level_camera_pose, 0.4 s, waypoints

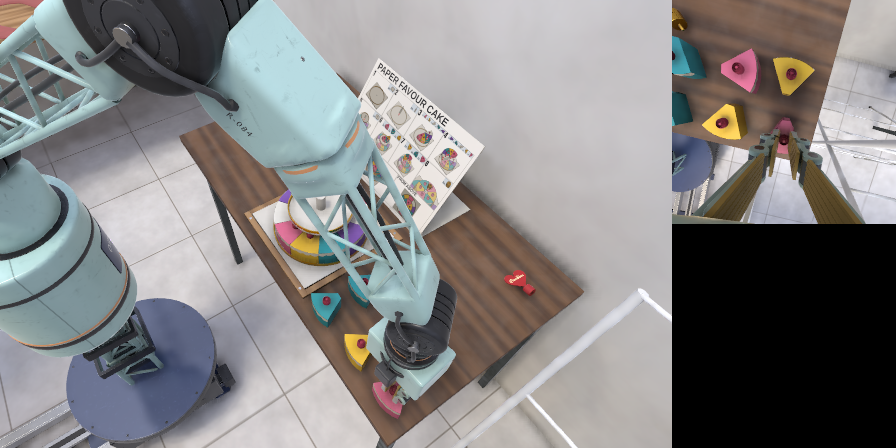R 120 900 259, 0 100 0, 65 0 -76, 18. Base. Camera 971, 0 80 60, 100 0 0
R530725315500600500565500424018 B500500500

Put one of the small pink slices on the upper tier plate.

R529717317500600500565500424012
